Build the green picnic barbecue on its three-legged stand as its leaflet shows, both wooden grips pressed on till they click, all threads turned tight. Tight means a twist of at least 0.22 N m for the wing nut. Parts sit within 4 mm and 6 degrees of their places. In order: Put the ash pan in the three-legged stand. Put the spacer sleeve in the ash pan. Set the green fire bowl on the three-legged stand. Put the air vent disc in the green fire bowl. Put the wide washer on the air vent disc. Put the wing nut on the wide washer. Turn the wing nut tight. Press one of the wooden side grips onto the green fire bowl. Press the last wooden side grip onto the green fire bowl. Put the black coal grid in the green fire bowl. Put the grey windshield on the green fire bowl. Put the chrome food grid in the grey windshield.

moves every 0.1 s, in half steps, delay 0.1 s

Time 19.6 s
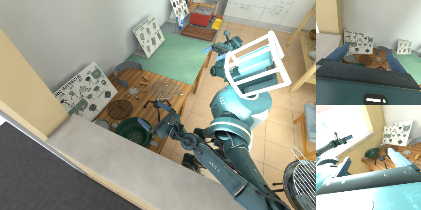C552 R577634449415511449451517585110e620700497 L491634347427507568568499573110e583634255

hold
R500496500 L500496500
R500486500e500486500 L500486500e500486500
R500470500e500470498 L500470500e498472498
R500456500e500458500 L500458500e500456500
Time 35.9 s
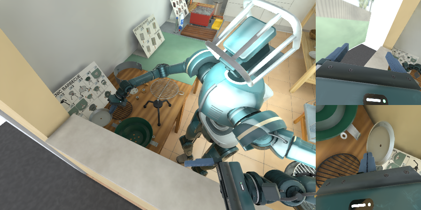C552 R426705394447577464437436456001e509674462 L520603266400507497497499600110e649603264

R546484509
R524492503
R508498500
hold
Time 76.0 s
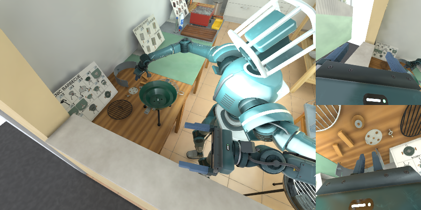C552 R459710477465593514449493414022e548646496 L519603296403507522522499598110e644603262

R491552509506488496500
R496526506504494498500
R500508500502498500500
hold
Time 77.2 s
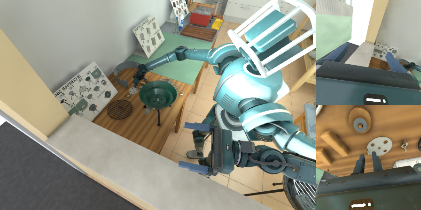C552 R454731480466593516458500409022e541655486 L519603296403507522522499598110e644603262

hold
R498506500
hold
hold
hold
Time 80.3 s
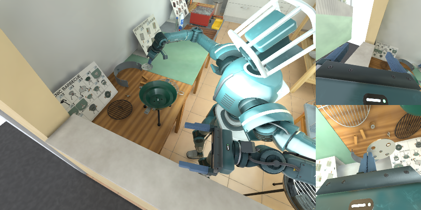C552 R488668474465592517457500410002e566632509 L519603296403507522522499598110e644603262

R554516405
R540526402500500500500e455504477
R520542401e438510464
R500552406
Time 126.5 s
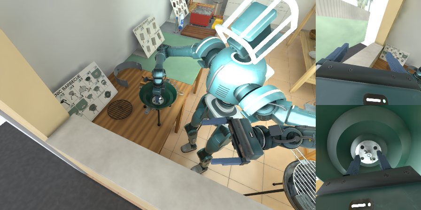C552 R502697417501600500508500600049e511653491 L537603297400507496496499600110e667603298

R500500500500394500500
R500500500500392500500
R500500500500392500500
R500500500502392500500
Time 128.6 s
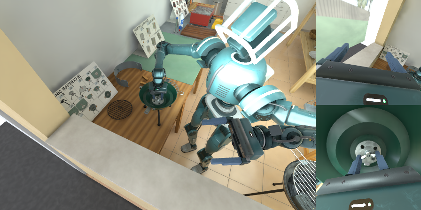C552 R502697417500600500402500521041e510648492 L537603297400507496496499600110e667603298

R500500500498610500500
R500500500500610500500
R500500500498610500500
R500500500498610500500
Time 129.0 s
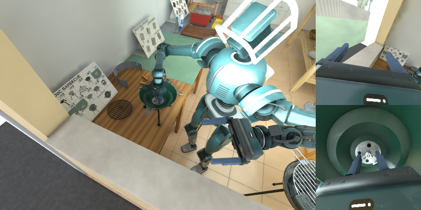C552 R502697417500600500447500585041e510651492 L537603297400507496496499600110e667603298

R500500498498610500500
R502500498498610500500
R502500498498610500500
R502500498498610500500
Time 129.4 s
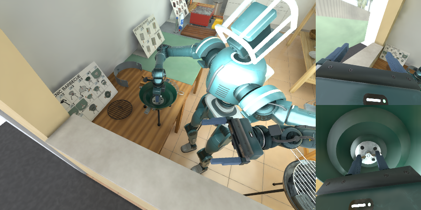C552 R502697418500600500524500597041e511654491 L537603298400507496496499600110e667603298

R500500498498610502500e502506500
R500500496498610502500
R500500496498610502500
R500500496496602502500
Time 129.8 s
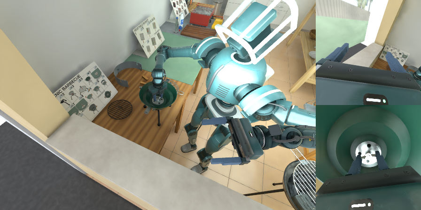C552 R502697418501600501587499550041e511656491 L537603298400507496496499600110e667603298

R500500496496566502500
R500500496498526502510
R500500496498504502508
hold
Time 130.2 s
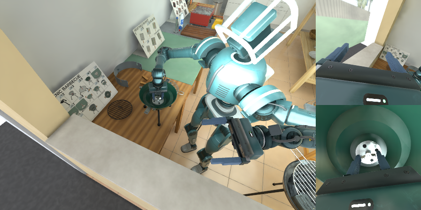C552 R502697417501600500599499512050e512658490 L537603297400507496496499600110e667603298

hold
R500500500500492502500
R500500500500456500500
R500500500502418500500
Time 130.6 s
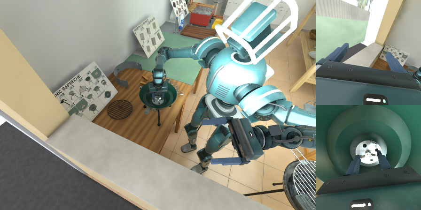C552 R502697417500600500598500518049e512658490 L537603298400507496496499600110e667603298

R498500502502398500500
R500500500500392500500
R500498500500392500500
R500498500500392500500
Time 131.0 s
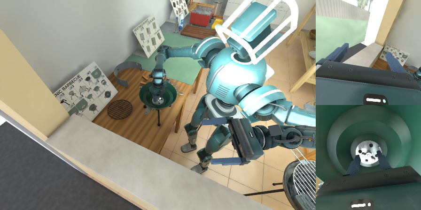C552 R502697417500600500560500580049e511655491 L537603297400507496496499600110e667603298

R500500500502392500500
R500502500502392500500
R500500500500394500500
R500500500500394500500
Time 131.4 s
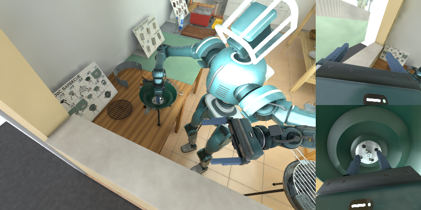C552 R502697417500600500486500599049e511653491 L537603297400507496496499600110e667603298

R500500500500392500500
R500498500502392500500e496484502
R500500500502394500500
R500500500500394500500
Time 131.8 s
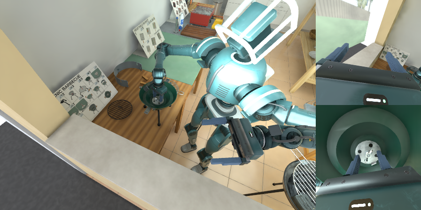C552 R502697417500600500420500561049e510651492 L537603297400507496496499600110e667603298

R500500500500392500500
R500500500500400500500
R500500500500436500500
hold
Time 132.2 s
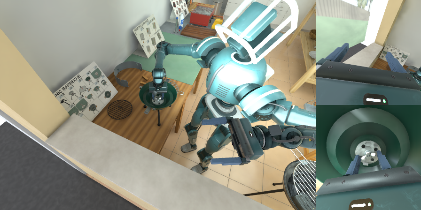C552 R502697417500600499400500492049e510649492 L537603298400507496496499600110e667603298

R500500500500496500500
hold
R500500500502500500482
hold
hold
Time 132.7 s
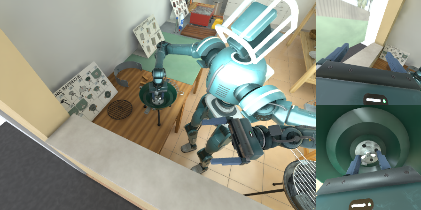C552 R502697417500600500401500487044e510648492 L537603298400507496496499600110e667603298

hold
hold
hold
R498500500498542500500
R498500500498586500500
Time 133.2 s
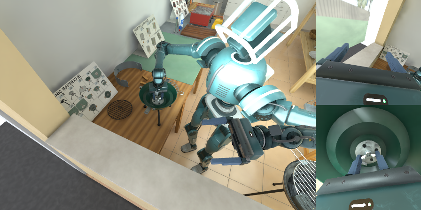C552 R502697417500600500400500490041e510648492 L537603297400507496496499600110e667603298

R500500500498604500500
R500500500498604500500
R500500500500604500500e500504500
R500500500500604500500
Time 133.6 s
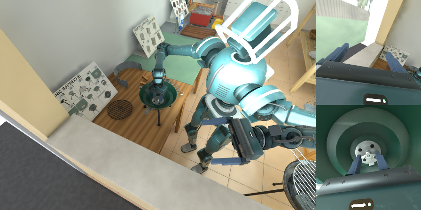C552 R502697417500600500420500560041e510651492 L537603297400507496496499600110e667603298

R500500500498604500500
R500500498498604500500
R500500498498604500500
R500500498498604500500
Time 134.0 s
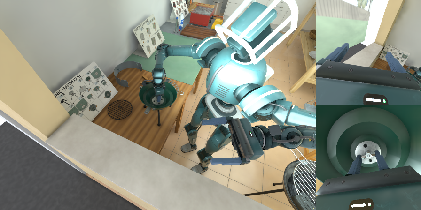C552 R502697418500600500484500599041e510652492 L537603298400507496496499600110e667603298

R500500498498604500500
R500500498498604502500
R500500498498604502500
R500500498498604502500e504508502
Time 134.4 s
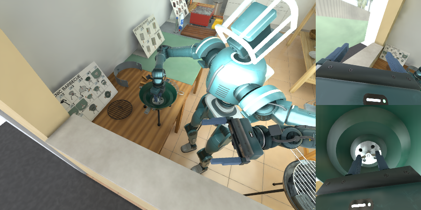C552 R502697418500600501556499583041e511655491 L537603298400507496496499600110e667603298

R500500496496604502500
R500500496496596502500
R500500496498562502500
R500500496498524502510
